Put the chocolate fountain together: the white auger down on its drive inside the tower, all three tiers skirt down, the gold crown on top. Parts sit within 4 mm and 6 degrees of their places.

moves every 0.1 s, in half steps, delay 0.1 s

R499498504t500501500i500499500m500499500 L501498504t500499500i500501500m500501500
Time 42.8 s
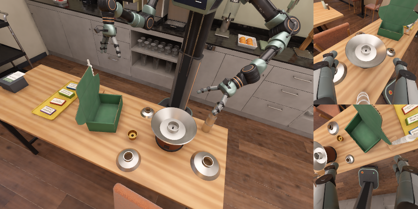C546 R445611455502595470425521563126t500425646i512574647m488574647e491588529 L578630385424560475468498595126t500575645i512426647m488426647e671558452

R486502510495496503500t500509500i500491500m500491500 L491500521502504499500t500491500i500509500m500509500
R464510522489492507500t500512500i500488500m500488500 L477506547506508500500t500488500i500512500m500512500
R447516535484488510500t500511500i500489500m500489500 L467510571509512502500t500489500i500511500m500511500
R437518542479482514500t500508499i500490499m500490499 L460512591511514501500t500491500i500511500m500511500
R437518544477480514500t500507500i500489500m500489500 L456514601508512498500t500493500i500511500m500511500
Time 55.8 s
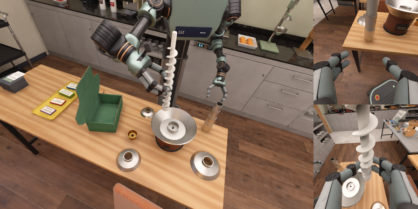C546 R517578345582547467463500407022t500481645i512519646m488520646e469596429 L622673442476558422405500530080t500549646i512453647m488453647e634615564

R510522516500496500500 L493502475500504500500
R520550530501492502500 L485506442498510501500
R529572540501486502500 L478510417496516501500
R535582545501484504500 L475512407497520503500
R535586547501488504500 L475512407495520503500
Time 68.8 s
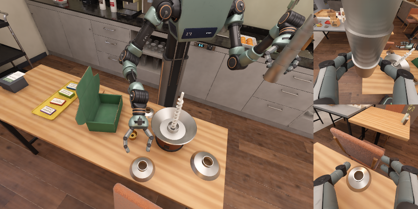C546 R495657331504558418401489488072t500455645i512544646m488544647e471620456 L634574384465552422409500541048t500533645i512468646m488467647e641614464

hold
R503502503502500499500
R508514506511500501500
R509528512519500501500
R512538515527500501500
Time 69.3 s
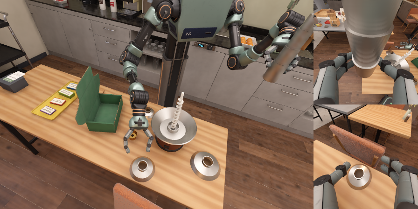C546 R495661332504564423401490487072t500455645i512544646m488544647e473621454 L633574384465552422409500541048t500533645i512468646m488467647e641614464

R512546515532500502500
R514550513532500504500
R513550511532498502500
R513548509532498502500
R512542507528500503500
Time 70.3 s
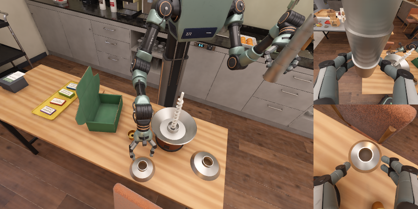C546 R500681335503590456402494482072t500455645i512544646m488544647e489622440 L633574384465552422409500541048t500533645i512468646m488467647e641614464

hold
hold
R500514494t500505500i500495500m500495500
R502530483
R505536480498500501500t500505500i500495500m500495500 L501498504
R503536481t500503500i500498500m500498500
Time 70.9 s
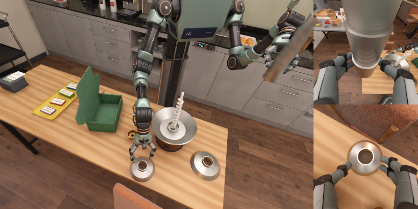C546 R500687332503589455402494482063t500459645i512540646m488540647e493621436 L633574384465552422409500541048t500533645i512468646m488467647e641614464

R502532485t500509499i500494499m500494499
R501526489t500503500i500498500m500498500
R501514496t500507500i500494500m500494500
Rt500497501i500501501m500501501
hold
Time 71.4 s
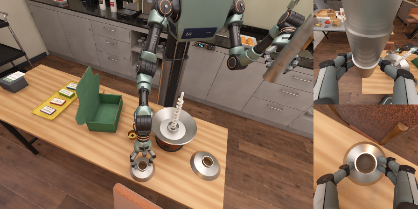C546 R501694329503589455402494482055t500464646i512536647m488536647e497618432 L633574384465552422409500541048t500533645i512468646m488467647e641614464

Rt500504500i500496500m500496500
Rt500505500
hold
Rt500501500i500495500m500495500
Ri500500501m500495500
Ri500501500m500495500
Rm500499500
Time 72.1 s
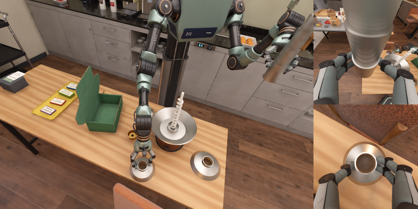C546 R501694329502589455402494482045t500468645i512531646m488529647e497618432 L633574384465552422409500541048t500533645i512468646m488467647e641614464

Rt500511497i500491498m500493498
Rt500521494i500484496m500486496
Rt500528490i500478494m500480493
R501494502m500480494
R501478502m500480494
R501458502t500526491
R506450500496496501500
R514448496492492500500
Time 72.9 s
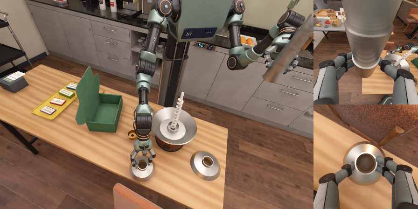C546 R501688328502589455402494482043t500470645i512531646m488528646e495619434 L633574384465552422409500541048t500533645i512468646m488467647e641614464

R524434489487488497500
R533420483482484496500
R540410479482482496500 L501496504
R542412479482482496500
R542406472482482496500
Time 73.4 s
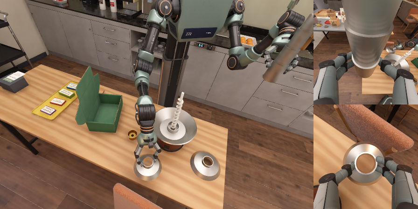C546 R509669323511582444405492470042t500470645i512531646m488528646e492620435 L633574384465552422409500541048t500533645i512468646m488467647e641614464

R540408471484482496500
R539406467486482495500
R536412465491484496500
R535408460493488496500
R534410458495492497500
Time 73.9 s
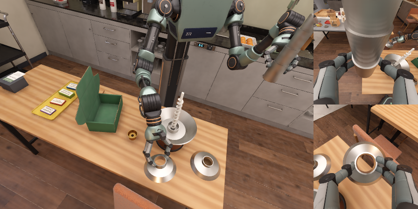C546 R520644313523574437411491456042t500470645i512531646m488528646e495613427 L633574384465552422409500541048t500533645i512468646m488467647e641614464

R534412458498494499500
R536408457498494501500
R535412460498496501500
R537410459
R535412462498498501500
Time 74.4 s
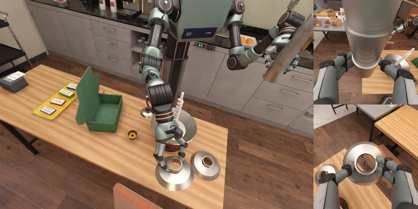C546 R529621300527573437413491452042t500470645i512531646m488528646e506599412 L633574384465552422409500541048t500533645i512468646m488467647e641614464

R532418467
R526430474498498499500
R520450482
R509474494
R502488501
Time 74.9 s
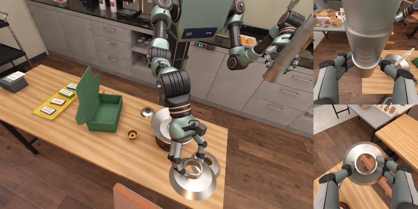C546 R537604292529572437414491450042t500470645i512531646m488528646e513585405 L633574384465552422409500541048t500533645i512468646m488467647e641614464

hold
hold
hold
B500498493
B499493479
B498488464
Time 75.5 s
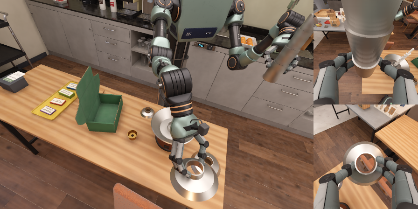C546 R533603292527572436413490452042t500470645i512531646m488528646e509585406 L632574383464552423409500542048t500533645i512468646m488467647e638614462

B497484453
B497480442
B496477434
B496476430
B495476428
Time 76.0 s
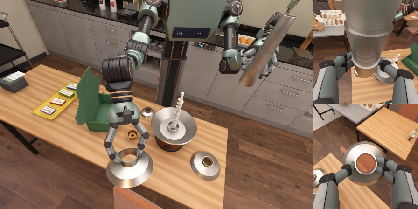C546 R477604302514572432405491471042t500470645i512531646m488528646e475585420 L591574371449552432420500560048t500533645i512468646m488467647e613614446

B495477429
B496478435
B497480441
B497484451
B498488464
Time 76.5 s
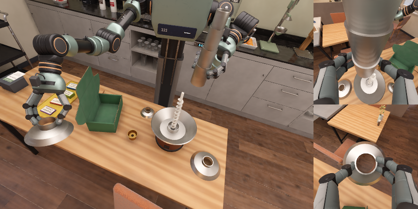C546 R415604330497572431401491495042t500470645i512531646m488528646e444585443 L543574368434552446437500578048t500533645i512468646m488467646e584614435

B499493478
hold
hold
hold
hold
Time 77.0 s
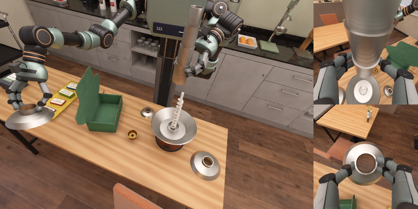C546 R403603337493572431400491500042t500470645i512531646m488528646e439585447 L533574369431552450442500581048t500533645i512468646m488467646e580614434

hold
L508516514
R502496506 L523538525500496500500
L535556530501492498500
L535562530501490498500
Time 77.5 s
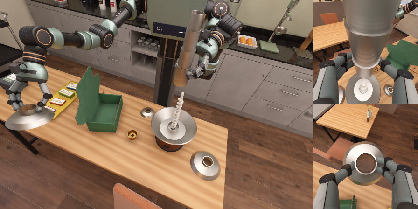C546 R403603337493572431400491500042t500470645i512531646m488528646e439585447 L536580372432552449440500580048t500533645i512468646m488467646e584620441

R505496503 L527560524501492498500t500475493i500522494m500523493
L515550517501494498500
L506540509
L503534505
L503530503
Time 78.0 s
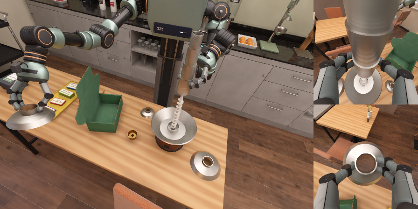C546 R403603337493572431400491500042t500470645i512531646m488528646e439585447 L541595376436554446435501576048t500534645i512469646m488468646e589629453

L503526503
L503518503
L501510504
L501508504
L501504502
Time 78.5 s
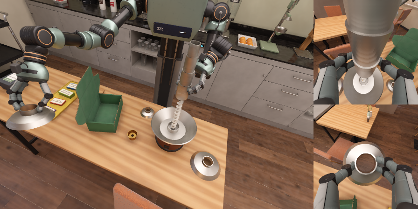C546 R403603337493572431400491500042t500470645i512531646m488528646e439585447 L541601376436554446436501576048t500534645i512469646m488468646e589631458

L502500501
L503498503
hold
hold
hold
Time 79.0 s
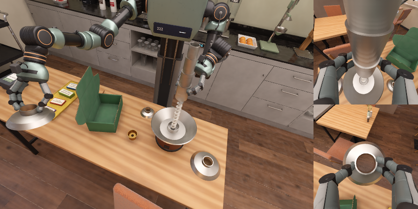C546 R403603337493572431400491500042t500470645i512531646m488528646e439585447 L541602376436554446436501576048t500534645i512469646m488468646e589631458

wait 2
L505500503499500502500
L507502502499500504500
L507502502499500504500
Rt500525492i500478494 L505502503
L503502503
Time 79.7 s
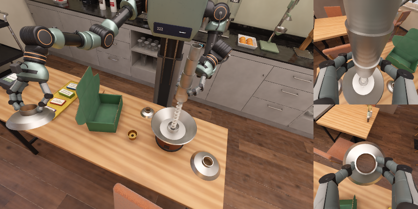C546 R403603337493572431400491500042t500470645i512531646m488528646e439585447 L542603376435553445435499576048t500534645i512469646m488468646e593632459

L501502504
L501502502
L501502502
L503500503
hold
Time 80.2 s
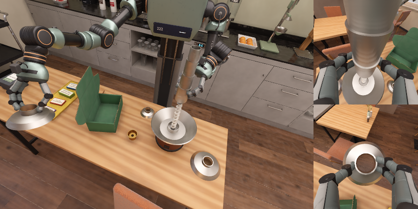C546 R403603337493572431400491500042t500470645i512531646m488528646e439585447 L541605375435553445436499576048t500534645i512469646m488468646e593632460

hold
hold
hold
L501520504
L501546504
L501566504
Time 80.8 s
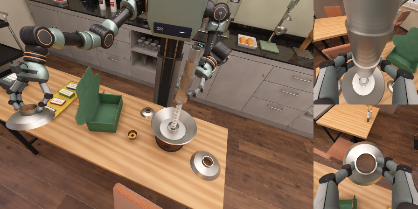C546 R403603337493572431400491500042t500470645i512531646m488528646e439585447 L541608376435553445436499576048t500534645i512469646m488468646e594633464

L503580503
L503586503
L503586503499500498500
L502590501
L501586502
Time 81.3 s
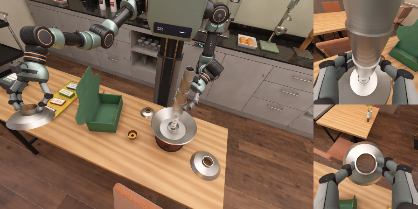C546 R403603337493572431400491500042t500470645i512531646m488528646e439585447 L542631376435553446436500577048t500534645i512469646m488468646e595636478

L501580504
L501568504
L503554503
L503542503
L503534503
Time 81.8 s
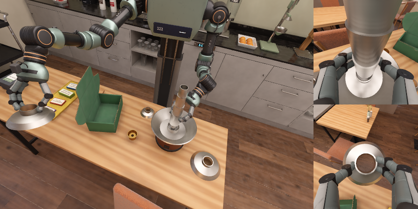C546 R403603337493572431400491500042t500470645i512531646m488528646e439585447 L542651376435553445436500577048t500534645i512469646m488468646e596637484

L501532502
L501530502
L503528503
L503524503
L503520503
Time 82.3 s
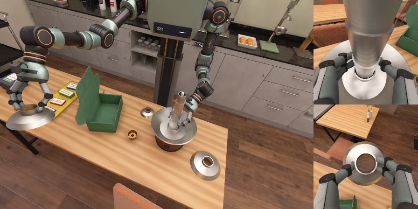C546 R403603337493572431400491500042t500470645i512531646m488528646e439585447 L542661376435553446436500577048t500534645i512469646m488468646e596637486

L501510504
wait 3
L502498501t500487498i500511498m500511498
Lt500501500i500501500m500501500
Lt500501500i500498500m500498500
L501498502t500502500i500497500m500497500
Lt500503500i500496500m500496500
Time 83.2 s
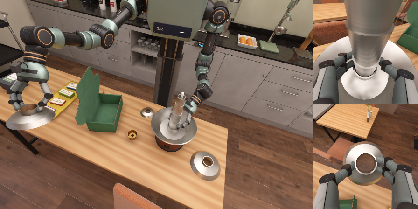C546 R403603337493572431400491500042t500470645i512531646m488528646e439585447 L542663376435553445436500576053t500536646i512466647m488466646e596637486

Lt500504500i500494500m500495500
Li500495500m500496500
Li500497500
hold
hold
L511492511t500508500i500492500m500492500
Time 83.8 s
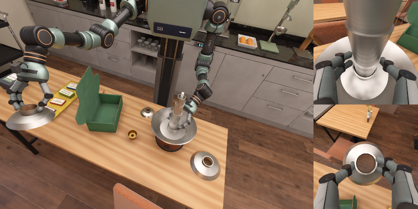C546 R403603337493572431400491500042t500470645i512531646m488528646e439585447 L541663376435553445436500576062t500540646i512461647m488461646e596637486

L530482527
L543476538
L548476541
L546476531497506497500i500498500
L540476516491516488500
